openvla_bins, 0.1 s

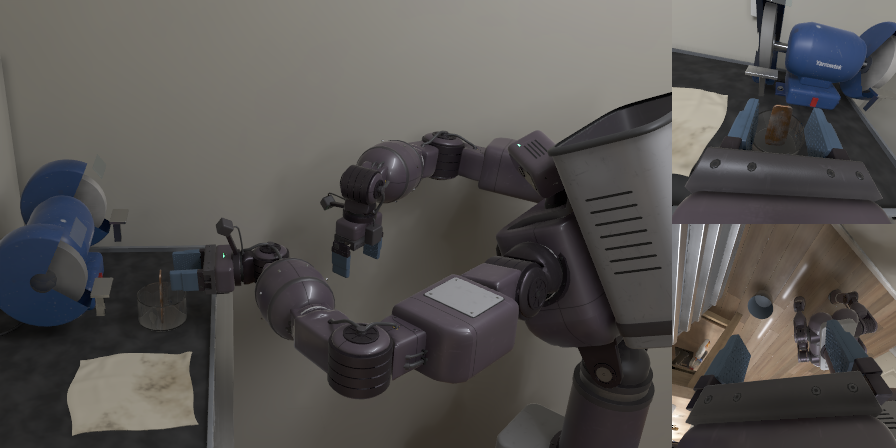R 43 75 1792, -5 88 46, 62 -34 70, 94. L -294 87 1606, -100 5 -7, -9 -47 88, 58. Camera 947, 5 -88 -47

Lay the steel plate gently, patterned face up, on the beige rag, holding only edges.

128 128 128 128 128 128 255 128 130 128 129 128 132 157
